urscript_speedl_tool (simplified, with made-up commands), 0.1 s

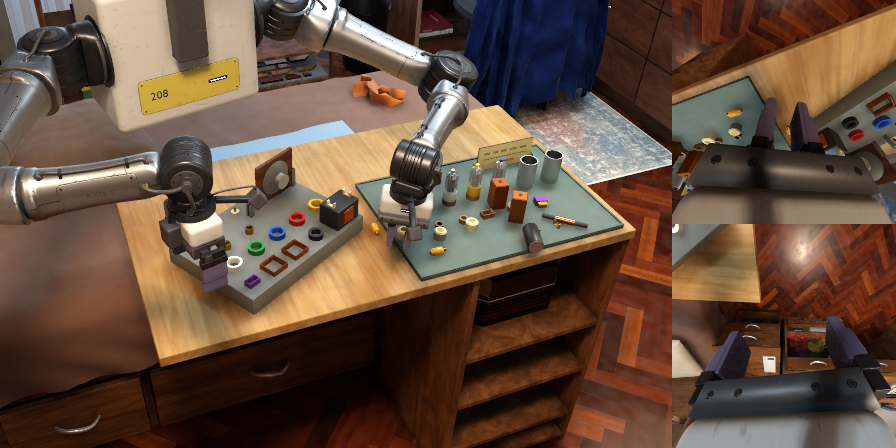R -200 780 880, 0 100 0, 57 0 -82, 94. L 134 929 1126, -10 100 1, -99 -10 13, 21. Base. Camera 1829, 1 62 78, 100 -1 0

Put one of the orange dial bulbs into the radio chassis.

right: speedl(in_tool([0.000, 0.000, 0.000, 0.00, 0.00, 0.00]), a=5)
right: rq_move(0)
left: speedl(in_tool([-0.188, 0.026, 0.112, -0.08, 0.07, -0.46]), a=5)
left: rq_move(197)
set_base([0.000, 0.000, 0.00])
